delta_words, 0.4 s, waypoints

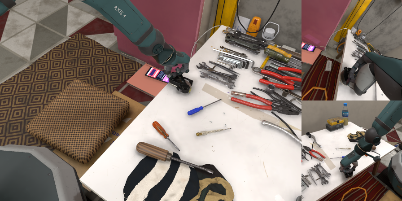R 88 660 664, 0 100 0, 85 0 52, 0, tips 18 40 106, 19 51 108, 6 43 73. Camera 1086, 0 76 64, 100 0 0

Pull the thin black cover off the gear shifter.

R up 4 tipaway 0t501504498i501495497m500500495
